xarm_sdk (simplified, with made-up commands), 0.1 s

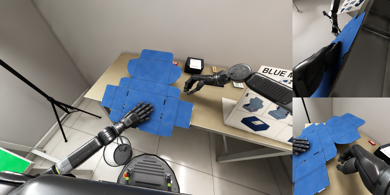R 508 -177 885, -25 43 -87, 79 61 7, 8, tips 15 34 125, 21 58 126, 4 57 126, -12 57 122, -28 61 109. L 401 84 750, 75 -27 -60, -26 72 -64, 29, tips 54 -105 74, 26 -144 96, 5 -154 102, -18 -145 97, -40 -123 85. Base. Head 7 47. Camera 121 9 1305, 60 8 -80, 12 -99 -1
right.set_servo_cartesian([507.8, -176.6, 884.9, 175.5, -29.5, 129.9])
right.set_gripper_position(71)
right.move_thumb(15.4, 34.1, 124.8)
right.move_index(20.7, 57.7, 125.5)
right.move_middle(4.2, 56.7, 125.7)
right.move_ring(-12.4, 57.3, 121.7)
right.move_little(-27.7, 60.7, 109.4)
left.set_servo_cartesian([401.1, 84.3, 750.0, -133.2, 28.2, -133.7])
left.set_gripper_position(255)
left.move_thumb(54.3, -104.9, 73.7)
left.move_index(26.3, -143.9, 96.5)
left.move_middle(4.5, -153.5, 101.8)
left.move_ring(-18.0, -144.7, 97.4)
left.move_little(-39.8, -123.0, 84.8)
base.move(0.0, 0.0, 0.0)
head.move(6.7, 46.8)

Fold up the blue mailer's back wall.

right.set_servo_cartesian([511.9, -167.1, 882.9, 174.0, -34.5, 136.7])
right.set_gripper_position(0)
right.move_thumb(15.4, 40.2, 124.8)
right.move_index(20.7, 52.1, 125.5)
right.move_middle(4.3, 51.2, 125.7)
right.move_ring(-12.4, 52.3, 121.7)
right.move_little(-27.7, 54.7, 109.4)
left.set_servo_cartesian([406.9, 84.4, 747.9, -128.5, 31.2, -130.9])
left.set_gripper_position(271)
left.move_thumb(55.0, -103.6, 75.5)
left.move_index(26.6, -143.3, 97.2)
left.move_middle(4.6, -153.1, 102.1)
left.move_ring(-18.0, -144.7, 97.3)
left.move_little(-39.6, -122.7, 85.5)
base.move(-0.2, 0.0, 0.0)
